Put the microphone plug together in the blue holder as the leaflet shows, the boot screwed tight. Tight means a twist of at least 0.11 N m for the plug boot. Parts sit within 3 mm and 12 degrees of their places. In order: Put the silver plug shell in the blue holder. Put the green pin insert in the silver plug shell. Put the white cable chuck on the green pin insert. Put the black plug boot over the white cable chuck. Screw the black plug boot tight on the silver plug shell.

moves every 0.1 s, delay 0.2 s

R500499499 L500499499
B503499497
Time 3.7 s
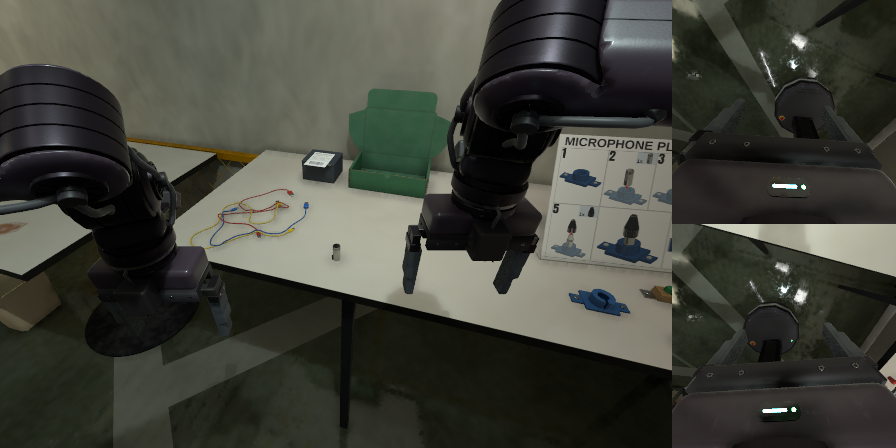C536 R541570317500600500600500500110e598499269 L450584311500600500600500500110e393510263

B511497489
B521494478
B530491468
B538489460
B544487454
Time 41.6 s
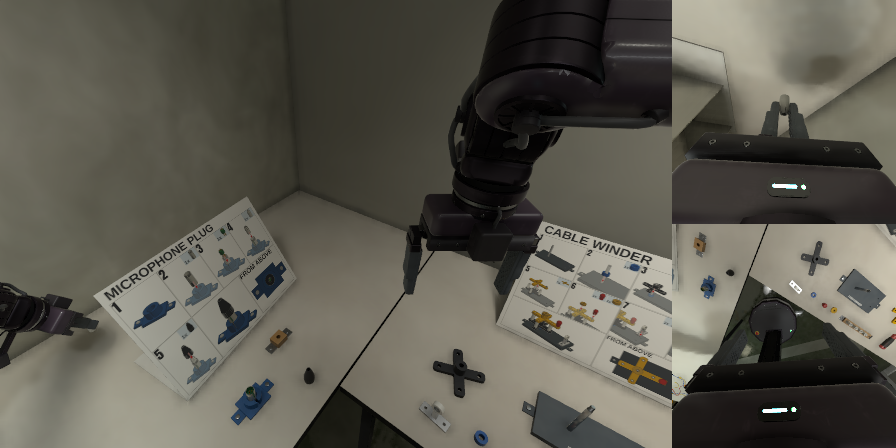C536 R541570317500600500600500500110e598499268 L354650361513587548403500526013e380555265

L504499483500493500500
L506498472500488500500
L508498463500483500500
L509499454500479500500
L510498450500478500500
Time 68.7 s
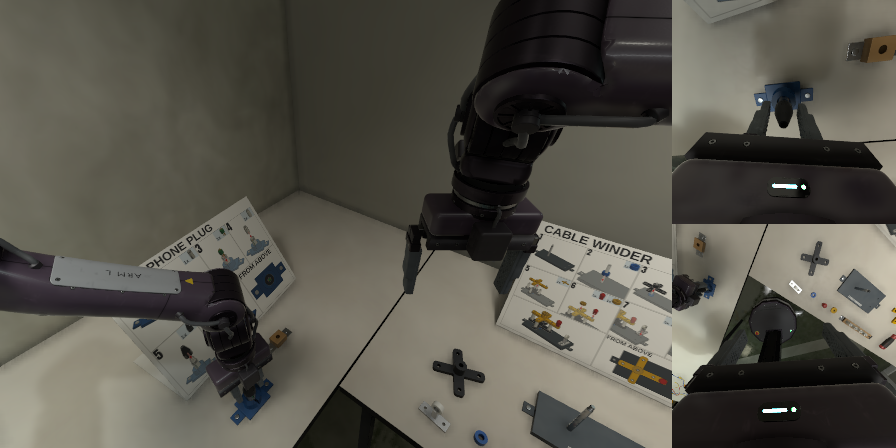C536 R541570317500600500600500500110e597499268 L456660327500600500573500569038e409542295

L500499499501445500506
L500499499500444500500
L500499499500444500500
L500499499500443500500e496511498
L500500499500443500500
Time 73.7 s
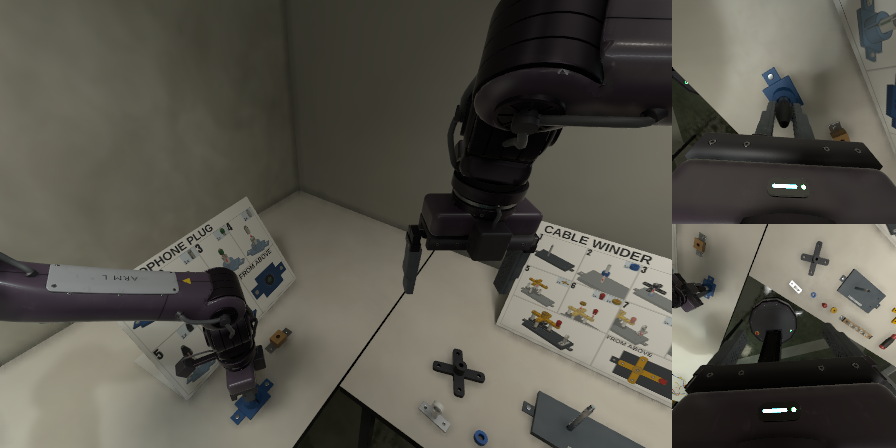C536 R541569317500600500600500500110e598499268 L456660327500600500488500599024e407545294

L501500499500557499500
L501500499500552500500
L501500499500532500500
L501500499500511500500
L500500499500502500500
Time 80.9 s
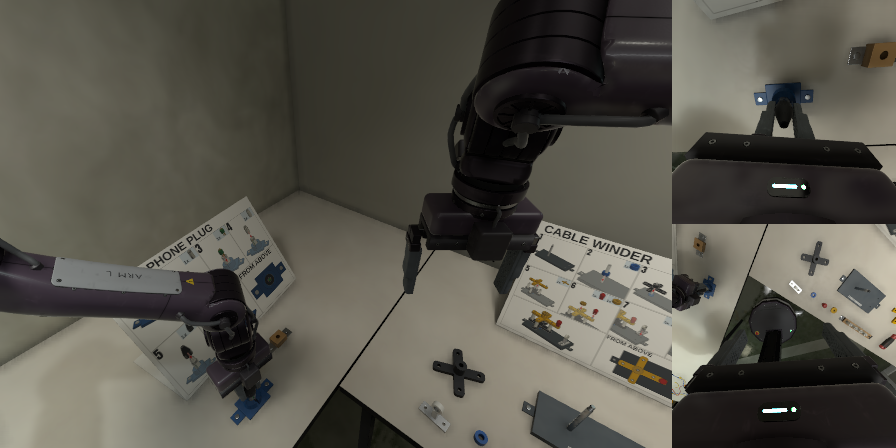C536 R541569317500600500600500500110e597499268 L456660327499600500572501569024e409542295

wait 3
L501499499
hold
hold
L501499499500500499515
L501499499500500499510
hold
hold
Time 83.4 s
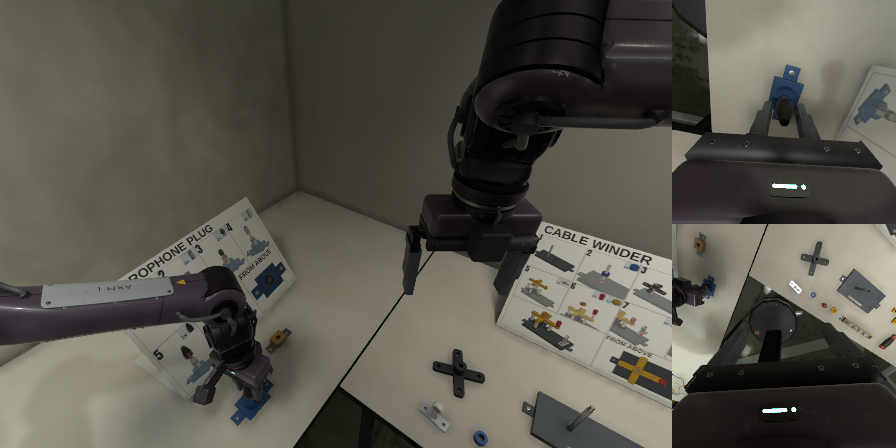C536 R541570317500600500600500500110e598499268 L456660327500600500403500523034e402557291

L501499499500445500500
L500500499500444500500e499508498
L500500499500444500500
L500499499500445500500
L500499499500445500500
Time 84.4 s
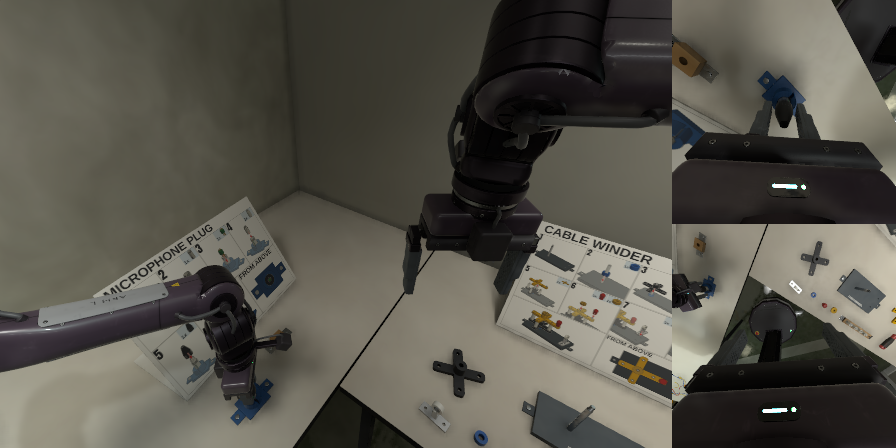C536 R541569317500600500600500500110e598499268 L456660327500600500531500405034e400565288

L500500499500444500500e503501502
L501499500500444500500e502502501
L500499499500445500500e502499502
L500499499500457500466
L500499499500479500500
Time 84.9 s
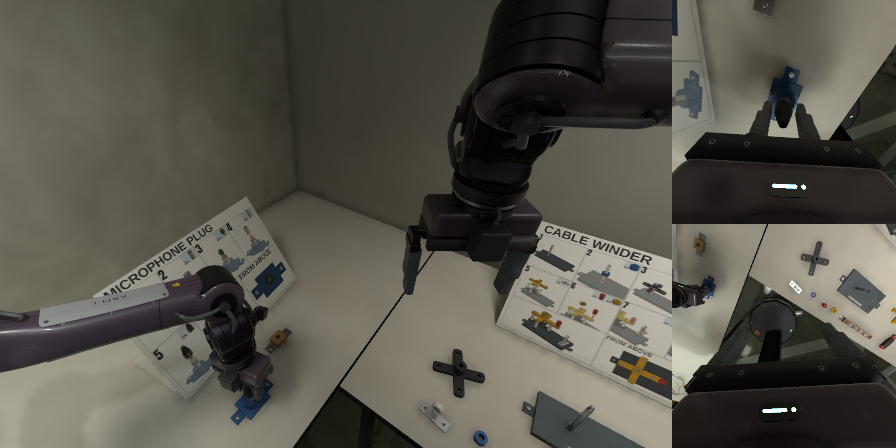C536 R541570317500600500600500500110e598499268 L456660327500600500598500481034e400565288

hold
hold
hold
hold
hold
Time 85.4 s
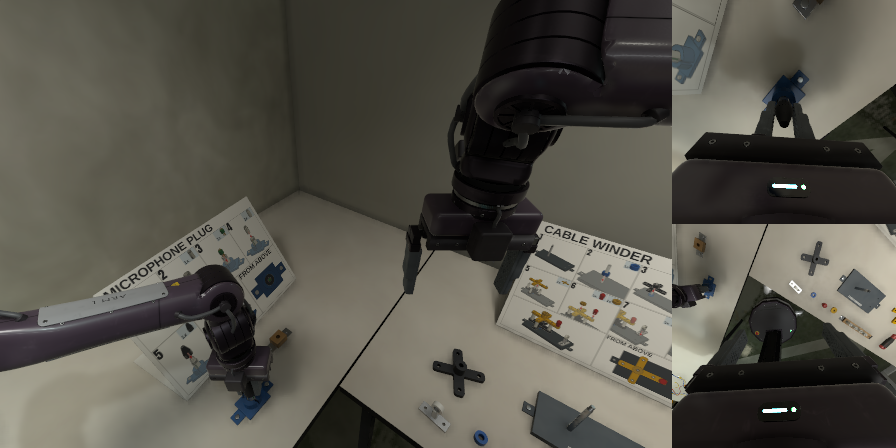C536 R541570317500600500600500500110e598499268 L456660327500600500600500499024e400566288

hold
L501500499500513500500
L501500499500534500500e503493504
L501500499500549500500
L501500499500554500500
L500500499500554500500e503491504
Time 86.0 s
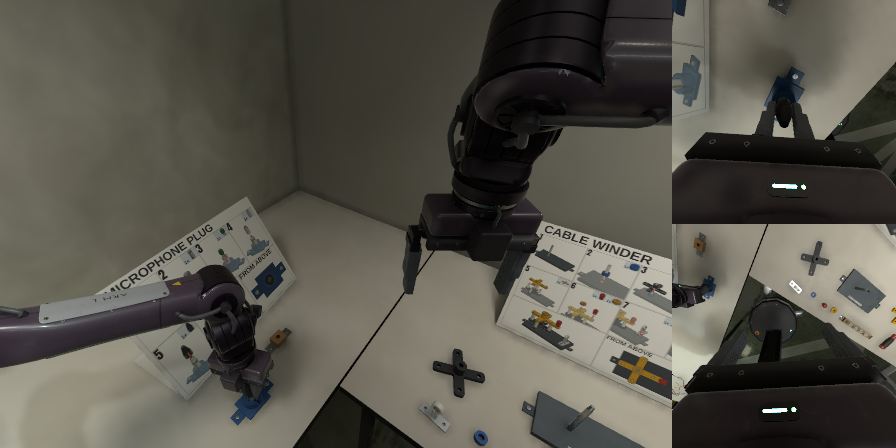C536 R541570317500600500600500500110e598499268 L457660327500600500590500456024e401563289

L500500499500554500500
L500500499500554500500
L500500499500554500500e505490505
L500500499500554499500
L500500499500554499500
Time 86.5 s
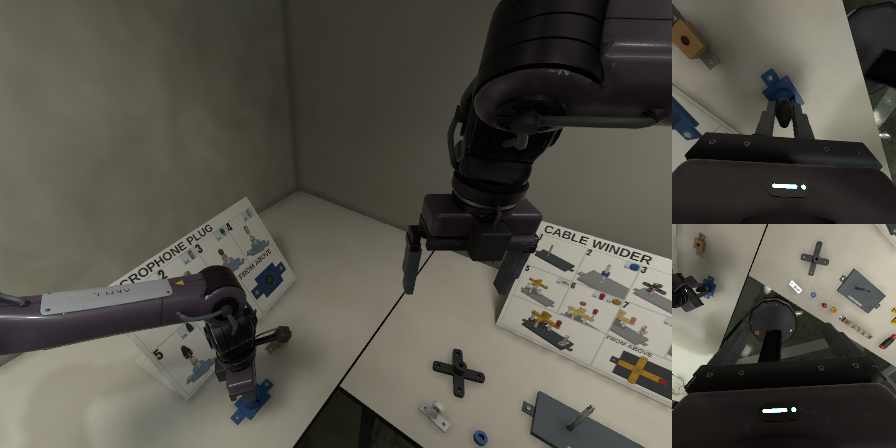C536 R541570317500600500600500500110e598499268 L456660327500600499508500400024e402558290

L501500499501554500500e506490505
L501500500501554500500
L501500500500554499500
L501500500500554499500e505489505
L501500500500554499500
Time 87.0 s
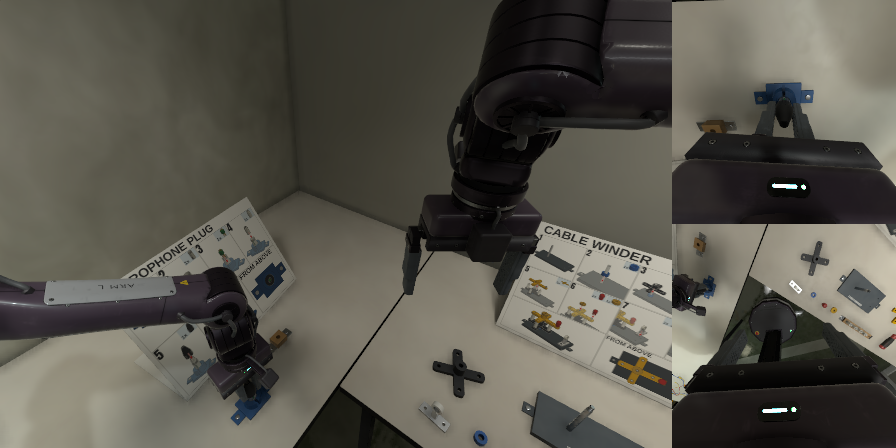C536 R541570317500600500600500500110e598499268 L456661327500600499419499442024e404553292

L501500500500554499500
L501500500501554499500
L501500500501554499500
L501500500500554500500e503497502
L501500500500554500500e501502501
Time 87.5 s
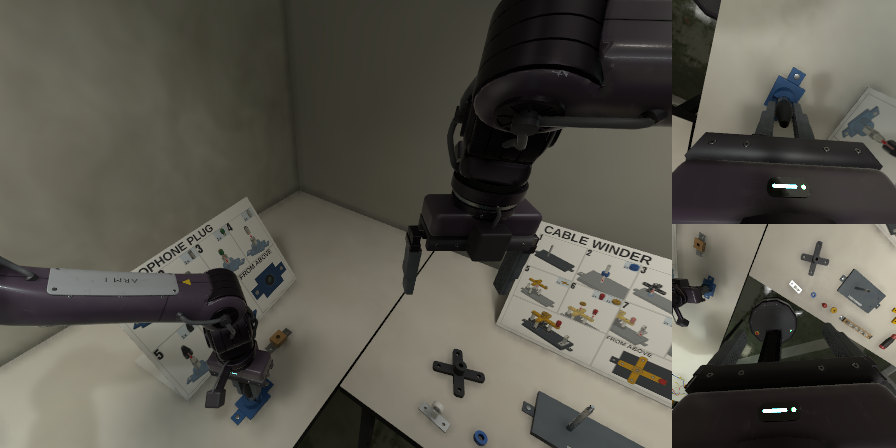C536 R541570317500600500600500500110e598499268 L456660327500600500408500540024e407547294

L501500500500554499500
L501500500500553499500e502502501
L502500499500551500500
L501500499500549500500e499503500
L501500499500546500500
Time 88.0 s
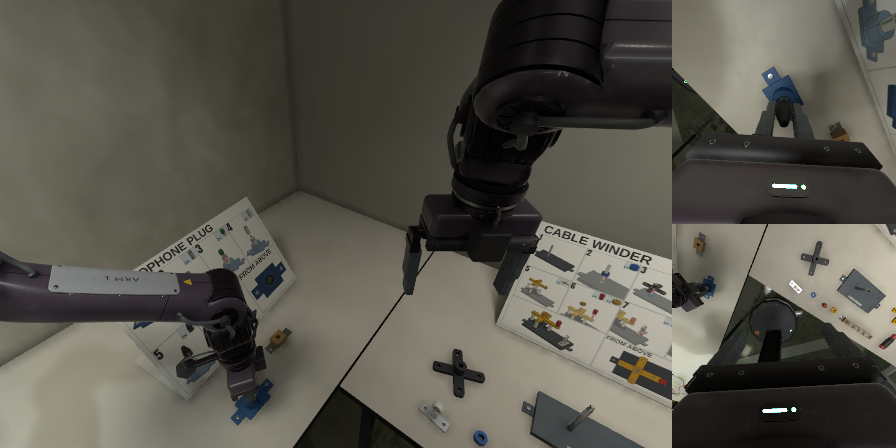C536 R541570317500600500600500500110e598499268 L456660327500600500484500599023e407546294

L500500499500543500500
L500500499500532500500
L500500500500515500500
hold
L499500500501501500500
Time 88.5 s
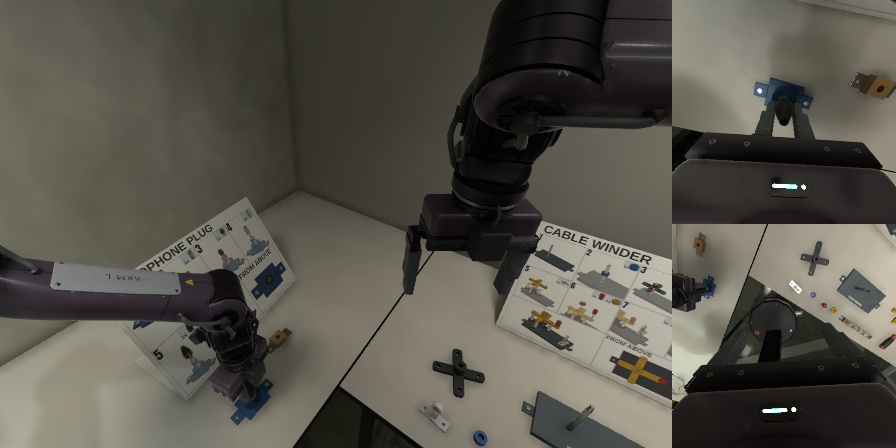C536 R540570317500600500600500500110e597499268 L457661327500600499545501589024e408545295

hold
hold
hold
L500499500500508500500
L500499500500515500500
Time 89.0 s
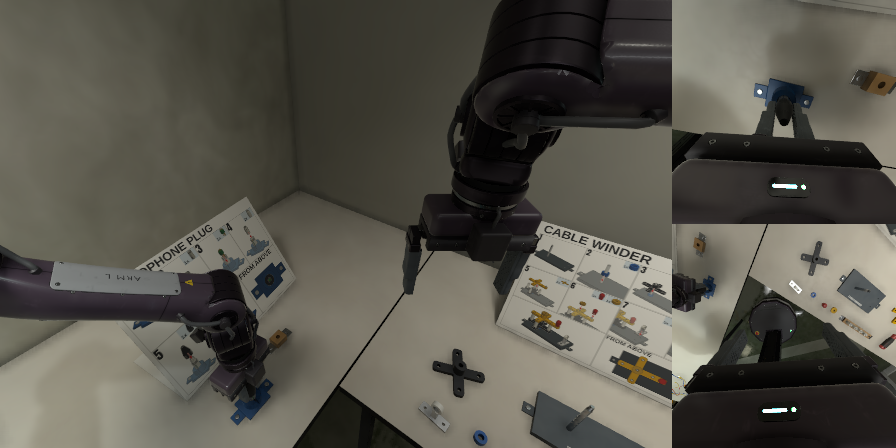C536 R541570317500600500600500500110e597499268 L457661327500600500546500589023e408545295

L500499500500511500500
hold
hold
L500500499501496500500
L500500499501490500522
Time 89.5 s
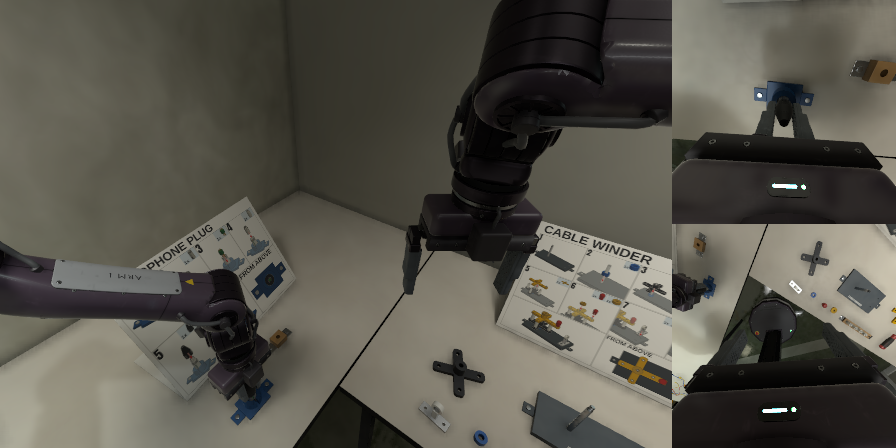C536 R541570317500600500600500500110e598499268 L456660327500600499557500582023e408544295

L500500499500492500500
L501499499500497500500
hold
L500500499
hold
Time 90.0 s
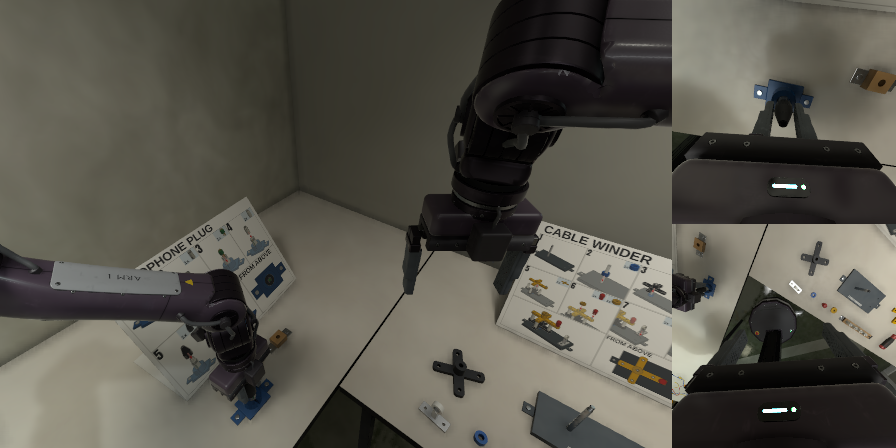C536 R541570317500600500600500500110e598499268 L457660327500600500548500588043e408545294

L500498499500500500525
L500490499
L500480499
L500469499
L500461499
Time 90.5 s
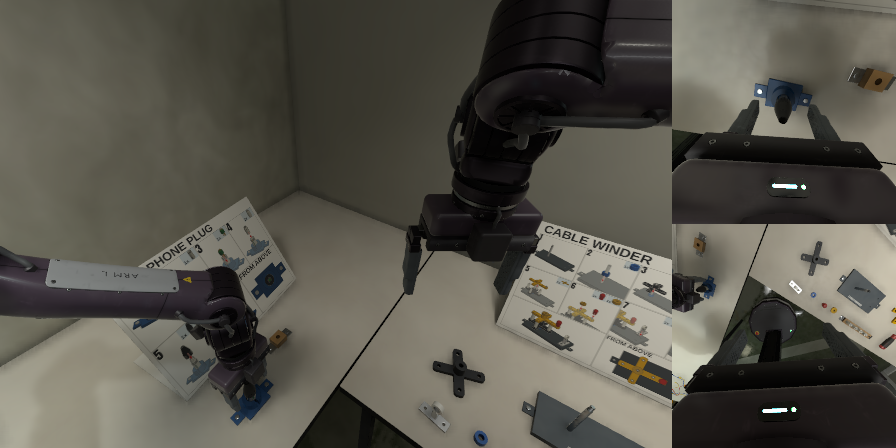C536 R541570317500600500600500500110e598499268 L456656327500600500548500588070e407542293

L500458499
L500459499
L500468499
L500478499
L500489499
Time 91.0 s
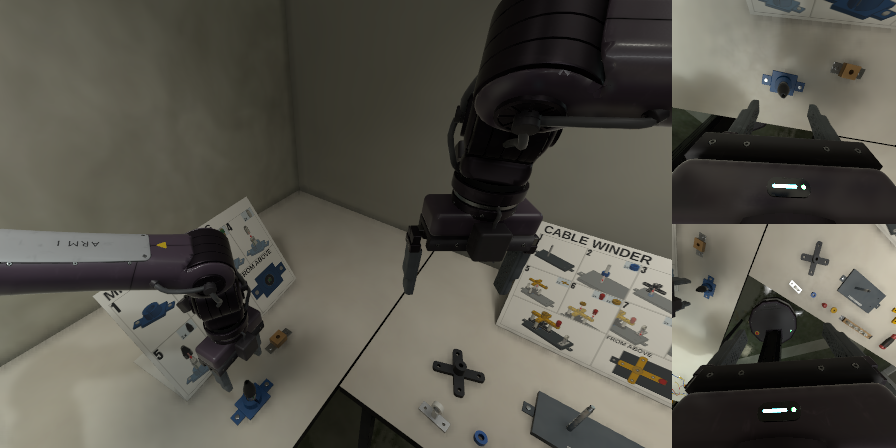C536 R541570317500600500600500500110e598499268 L456636327500600500548500588070e403532289

hold
hold
hold
hold
hold
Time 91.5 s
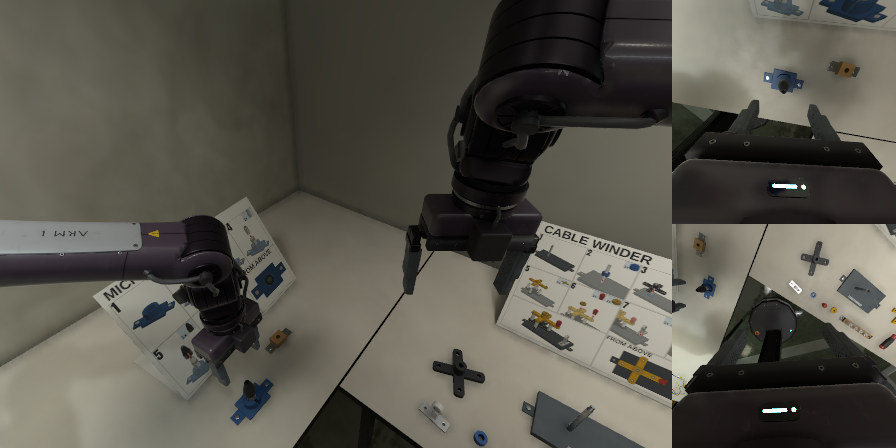C536 R541570317500600500600500500110e598499268 L456633327500600500548500588070e402531288

hold
hold
hold
hold
hold
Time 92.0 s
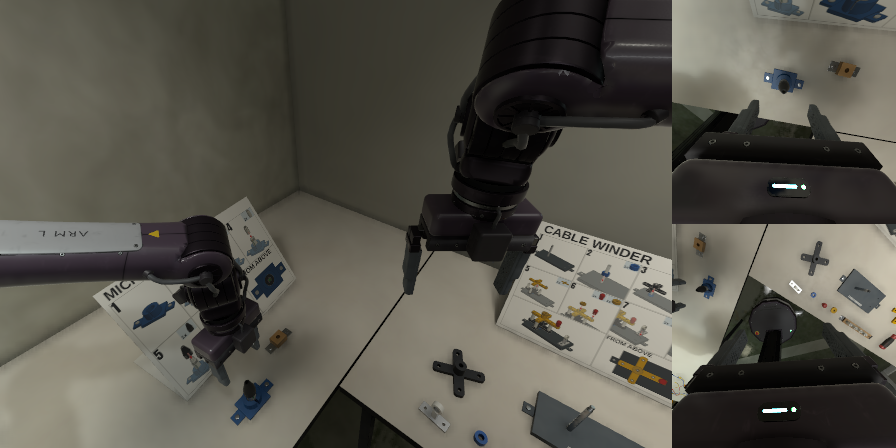C536 R541570317500600500600500500110e598499268 L456633327500600500548500588070e402531288

done
